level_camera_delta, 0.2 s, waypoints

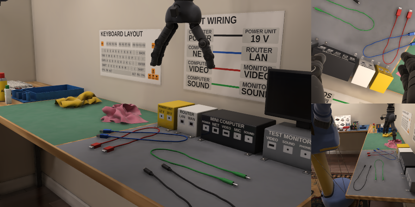R 82 71 1005, 0 100 0, -88 0 48, 152, tips 0 -92 177, 15 90 178, -15 90 178. Base. Camera 345, 0 20 98, 100 -1 0

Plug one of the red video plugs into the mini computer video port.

R500500500500500500500m500500500 B496498521
